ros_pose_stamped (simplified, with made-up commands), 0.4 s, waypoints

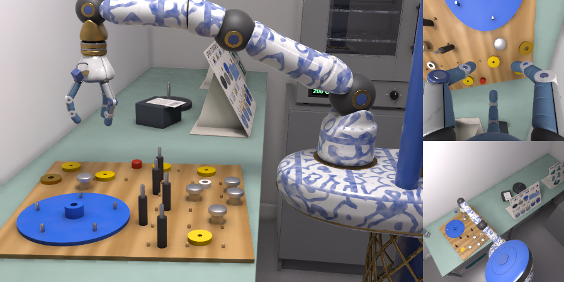R 672 128 184, 0 2 -100, 82 -57 -1, 72, tips 0 -44 147, 38 22 147, -38 22 146. Base. Camera 249 1289 530, 12 -94 -32, -99 -13 2
pose: {position: {x: 0.6716, y: 0.1277, z: 0.1837}, orientation: {x: -0.887, y: -0.462, z: -0.006, w: 0.011}}
gripper: {position: 0.0719}
thumb: {thumb_x: 0.0000, thumb_y: -0.0438, thumb_z: 0.1466}
index: {index_x: 0.0381, index_y: 0.0220, index_z: 0.1470}
middle: {middle_x: -0.0382, middle_y: 0.0220, middle_z: 0.1464}
base: {forward: 0.0000, left: 0.0000, turn_left: 0.000}

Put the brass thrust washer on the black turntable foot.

pose: {position: {x: 0.6951, y: 0.1301, z: 0.1676}, orientation: {x: -0.888, y: -0.459, z: -0.028, w: 0.007}}
gripper: {position: 0.0725}
thumb: {thumb_x: 0.0000, thumb_y: -0.0440, thumb_z: 0.1466}
index: {index_x: 0.0384, index_y: 0.0223, index_z: 0.1470}
middle: {middle_x: -0.0385, middle_y: 0.0222, middle_z: 0.1464}
